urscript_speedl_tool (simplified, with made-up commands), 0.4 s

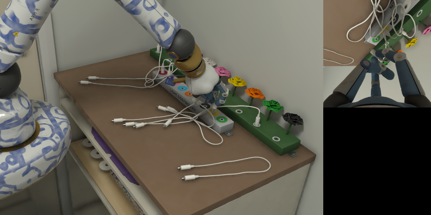R 174 618 981, 46 83 32, 57 -55 61, 16, tips 0 29 102, 10 -2 142, -10 -2 143. Base. Camera 1585, 2 55 83, 100 -4 0

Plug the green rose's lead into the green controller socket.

speedl(in_tool([0.013, 0.006, 0.057, -0.36, 0.05, 0.14]), a=5)
rq_move(226)
set_thumb([0.000, 0.000, 0.000])
set_index([0.000, 0.000, 0.000])
set_middle([0.000, 0.000, 0.000])
set_base([0.000, 0.000, 0.000])
